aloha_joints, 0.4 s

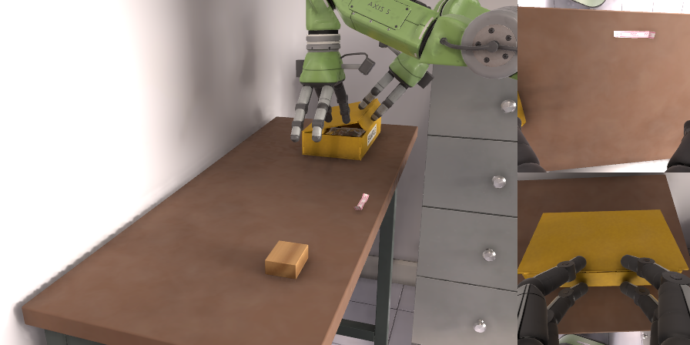R joints -20 -32 90 54 22 -87 119, 581 -26 870, 61 18 -77, 28 -96 0, 40, tips 18 -28 146, 18 28 146, -18 28 146, -18 -28 147. L joints 3 4 88 18 56 -150 -17, 541 244 880, -6 9 -99, -27 96 10, 126, tips 18 101 127, 18 -101 129, -18 -102 128, -18 102 129. Torso joints 597. Base. Camera 20 1076 1175, 59 -73 -35, -78 -62 -3
[0.052, 0.065, 1.543, 0.320, 0.983, -2.623, -0.296, 1.00, 0.018, 0.101, 0.127, 0.018, -0.101, 0.129, -0.018, -0.102, 0.128, -0.018, 0.102, 0.129, -0.354, -0.558, 1.569, 0.950, 0.391, -1.511, 2.081, 0.32, 0.018, -0.028, 0.146, 0.018, 0.028, 0.146, -0.018, 0.028, 0.146, -0.018, -0.028, 0.147, 0.597, 0.000, 0.000, 0.000]

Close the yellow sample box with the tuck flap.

[0.052, 0.065, 1.540, 0.323, 0.981, -2.621, -0.297, 1.00, 0.018, 0.101, 0.127, 0.018, -0.102, 0.128, -0.018, -0.102, 0.129, -0.018, 0.103, 0.129, -0.351, -0.544, 1.523, 0.957, 0.357, -1.424, 2.049, 0.32, 0.018, -0.027, 0.146, 0.018, 0.028, 0.146, -0.018, 0.028, 0.147, -0.018, -0.028, 0.147, 0.597, 0.000, 0.000, 0.000]
